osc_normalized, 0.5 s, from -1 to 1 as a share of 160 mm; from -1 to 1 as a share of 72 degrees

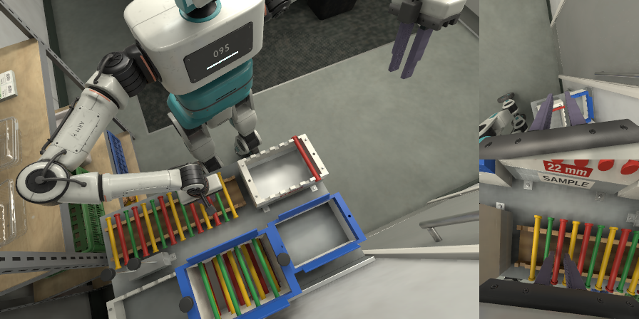R 351 -238 59, 0 0 -100, -20 -98 0, 25. L 448 339 419, 34 -7 -94, 92 -20 34, 30. Base. Camera 589 -220 912, -33 18 -93, 56 82 -4

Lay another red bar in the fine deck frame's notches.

[0.010, -0.010, -0.146, 0.000, 0.000, 0.000, 0.62, 0.000, 0.000, 0.000, 0.000, 0.000, 0.000, 0.53, 0.000, 0.000, 0.000]
